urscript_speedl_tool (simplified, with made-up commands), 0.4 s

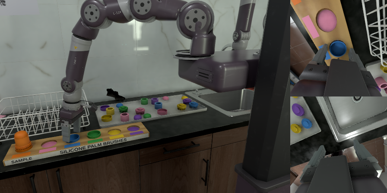R 470 251 1042, -2 99 13, 99 0 14, 94. L -317 404 737, -16 99 3, 20 0 98, 71. Base. Camera 451, -1 31 95, 100 2 0

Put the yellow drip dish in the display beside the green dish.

right: speedl(in_tool([0.000, 0.000, 0.000, 0.00, 0.00, 0.00]), a=5)
right: rq_move(0)
left: speedl(in_tool([-0.111, 0.117, -0.095, -0.03, -0.10, 0.27]), a=5)
left: rq_move(63)
set_base([0.000, 0.000, 0.000])
